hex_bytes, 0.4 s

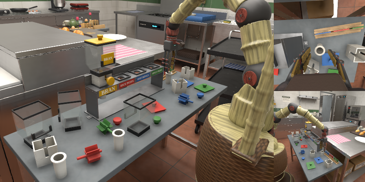R 225 453 1317, 1 100 -1, 67 0 74, 68. Base. Camera 566, 1 43 90, 100 -3 0

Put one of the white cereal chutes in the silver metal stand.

7F78118798008008007B7800800800
